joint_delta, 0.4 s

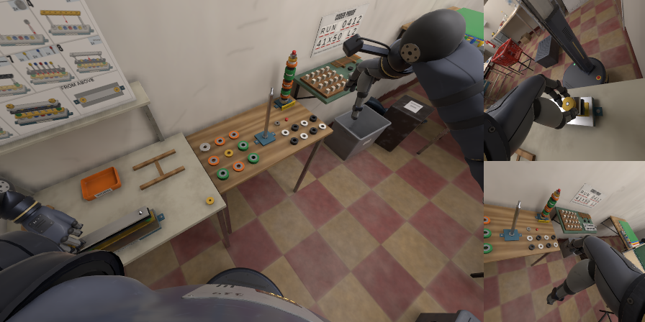R joints 66 38 -46 103 -133 97 -136, 601 -197 1187, 0 0 -100, 100 0 0, 96, tips 15 -12 123, 21 106 124, 4 106 125, -13 107 122, -28 104 102. L joints -49 51 41 95 92 -103 -130, 165 520 917, 1 0 -100, 34 94 1, 19, tips 26 -30 124, 24 -70 125, 4 -59 124, -10 -42 56, -22 -42 51. Torso joints 820. Base. Camera 124 13 1520, 56 10 -82, 18 -98 0

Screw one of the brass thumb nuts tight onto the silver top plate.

R500500500501500501501500 L496500501500499495497518t493510501i500494500m501486501r500501504l500502504 B500500500
